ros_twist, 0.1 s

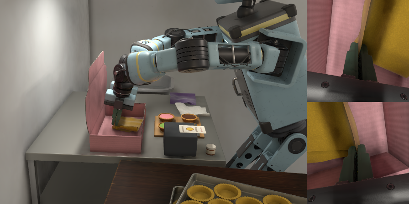R 607 107 30, 21 12 -97, 98 -2 21, 3. L 608 210 33, 20 -8 -98, -98 2 -20, 2. Base. Camera 458 1451 580, 0 -94 -35, -100 -1 3

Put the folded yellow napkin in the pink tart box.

right_twist: {linear: {x: 0.009, y: 0.003, z: -0.001}, angular: {x: 0.02, y: -0.08, z: 0.00}}
right_gripper: {position: 0.002}
left_twist: {linear: {x: 0.011, y: -0.007, z: -0.001}, angular: {x: 0.02, y: -0.08, z: 0.00}}
left_gripper: {position: 0.001}
cmd_vel: {linear: {x: 0.000, y: 0.000}, angular: {z: 0.00}}
